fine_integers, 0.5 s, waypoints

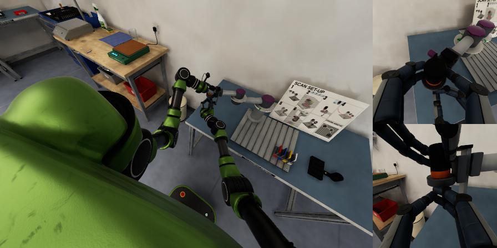R 679 294 999, 88 48 0, 48 -88 0, 0, tips 0 -4 144, 12 4 147, -12 4 147. L 712 298 1070, 77 -26 -59, -33 -94 -2, 33, tips 0 26 145, 12 -25 146, -12 -24 146. Base. Camera 91 45 1628, 45 33 -83, 59 -80 0
67949,29377,99894,-19412,-4936,-19420,0,0,-366,14431,1151,435,14668,-1152,427,14658,71152,29772,106954,26474,-4736,13510,3339,0,2593,14487,1151,-2470,14555,-1152,-2441,14557,0,0,0

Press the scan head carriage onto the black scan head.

65774,28040,100071,-19359,-4938,-19474,0,0,-268,14391,1151,333,14590,-1152,332,14591,71205,29869,106582,26567,-4736,13369,1870,0,266,13712,1151,-418,13837,-1152,-317,13836,-2,-5,-1
